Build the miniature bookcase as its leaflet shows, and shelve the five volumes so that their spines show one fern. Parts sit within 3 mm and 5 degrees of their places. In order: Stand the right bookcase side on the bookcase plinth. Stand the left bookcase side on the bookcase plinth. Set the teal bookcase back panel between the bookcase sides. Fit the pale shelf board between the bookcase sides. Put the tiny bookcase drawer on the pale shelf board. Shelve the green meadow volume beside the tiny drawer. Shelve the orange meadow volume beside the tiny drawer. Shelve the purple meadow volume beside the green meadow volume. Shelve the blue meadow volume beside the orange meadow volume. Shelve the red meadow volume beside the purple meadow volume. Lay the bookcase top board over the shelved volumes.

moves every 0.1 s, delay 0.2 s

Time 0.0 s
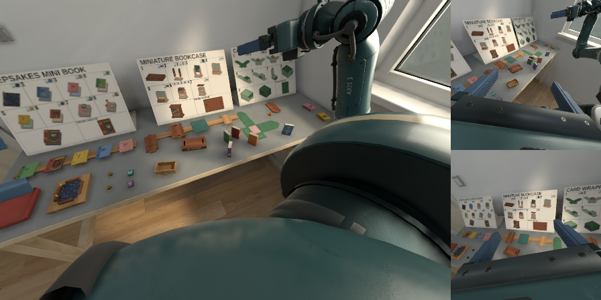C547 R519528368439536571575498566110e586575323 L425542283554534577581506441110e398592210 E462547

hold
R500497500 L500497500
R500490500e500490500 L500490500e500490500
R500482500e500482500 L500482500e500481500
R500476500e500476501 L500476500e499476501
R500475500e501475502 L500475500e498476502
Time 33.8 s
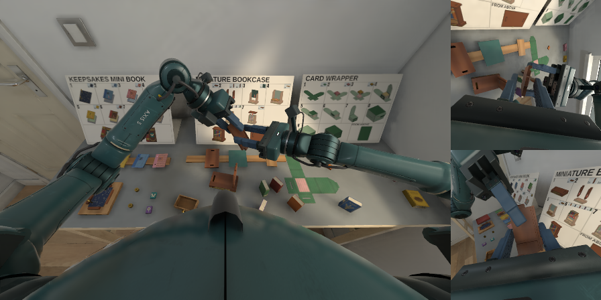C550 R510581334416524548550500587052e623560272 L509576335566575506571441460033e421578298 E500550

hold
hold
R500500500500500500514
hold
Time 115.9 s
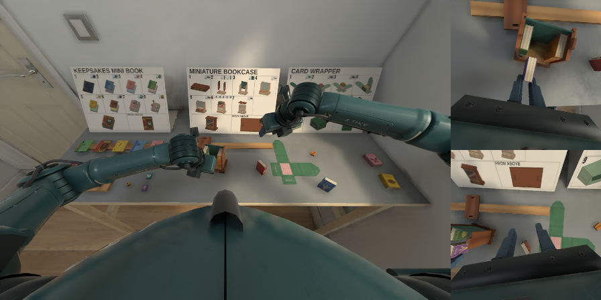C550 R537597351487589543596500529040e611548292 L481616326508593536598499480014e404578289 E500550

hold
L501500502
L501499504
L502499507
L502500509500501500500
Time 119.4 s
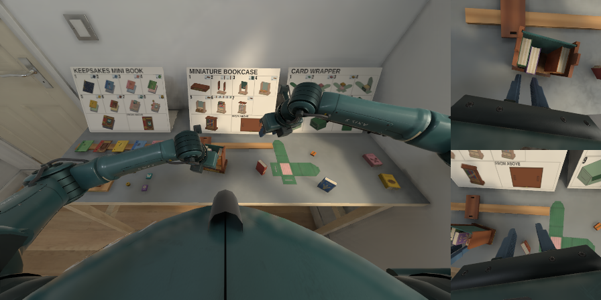C550 R537597351487589543596500529040e611548292 L482619332508593536598499479019e406578290 E500550

hold
hold
L500500501
L500500503
L501500505
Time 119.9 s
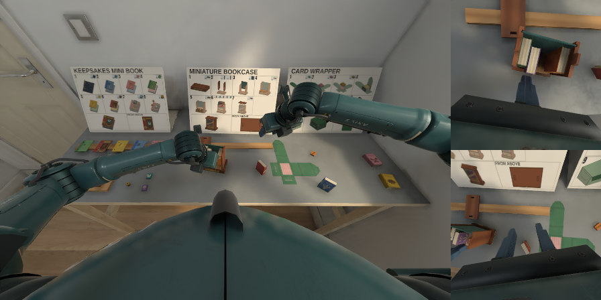C550 R537597351487589543596500529040e611548292 L482619332508593536598499479000e406578290 E500550

L502500506
L502500507
L501500507
L501500505
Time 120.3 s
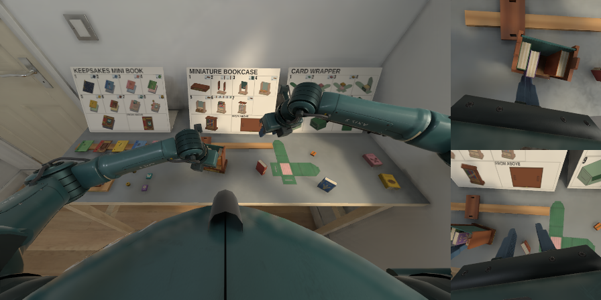C550 R537597351487589543596500529040e611548292 L483619334509593536598499479000e407578291 E500550

hold
hold
L499499496
L498498493
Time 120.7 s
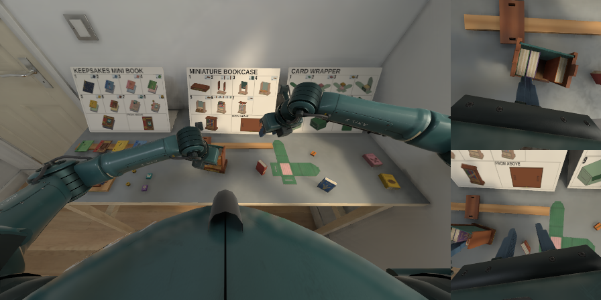C550 R537597351487589543596500529040e611548292 L483619336509593536598499479000e408578291 E500550

L498499494
hold
hold
L500500500
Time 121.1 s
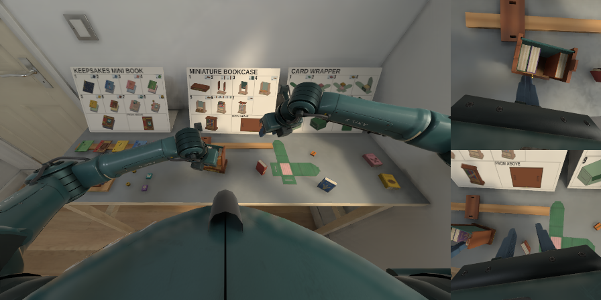C549 R537597351487589543596500529040e611548292 L483619334509593537598499479000e407578291 E500550

R499499500500499500500 L500499499
R495494502501497501500 L500497495
R489486504502494502500 L501494490500501500534
R480476506504490502500e494490507 L511488480500504500500
R472467508505486503500e491487510 L523484471500508500500
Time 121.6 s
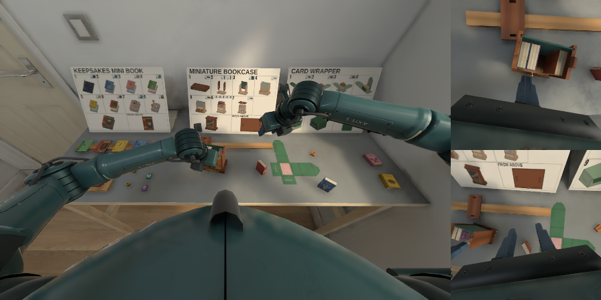C550 R536596352485589544595500532040e611548292 L483618332509593536598499479000e407578290 E500550

R468462510506484503500e490487511 L535482467500512500500
R469462510506484503500e487489512 L540484469500515499500
R469462509506484504500e487490511 L539487475500517499500
R470464508506485504500e486489511 L535490482500519499500
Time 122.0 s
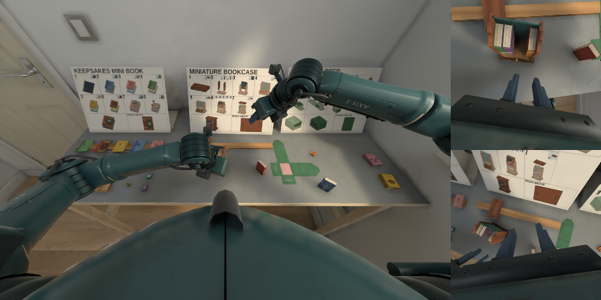C549 R525582355473585546587501550040e608543296 L493612321513593535594499466033e411578293 E500550

R476471507505488503500 L532493488500519499500
R484480505503492502500 L530495492500519499500
R492490503502496501500 L527496494500519499500
L525497496500519499500
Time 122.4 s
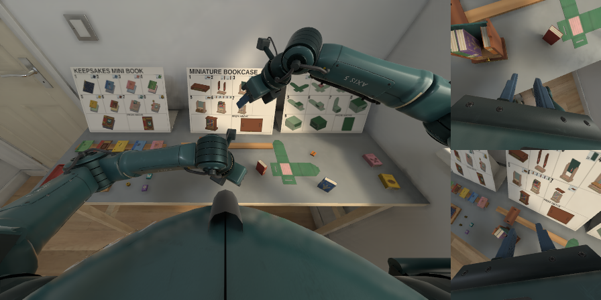C549 R514569358460580545575500566040e603539300 L507608314523592531582499443034e421578298 E500550

L524498498500519499500
L523499500500519499500
L522499501500519498500
L522499501500519498500
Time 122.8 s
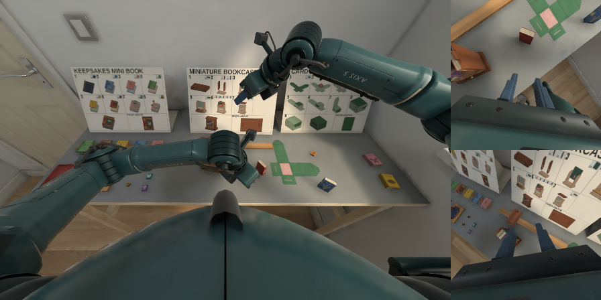C549 R512567359459579545574500568040e601538301 L518607312532592523563498422034e427576301 E500550

L521500502501519499500
L521500502501519499500
L520500502500519499500
L520500502500519499500
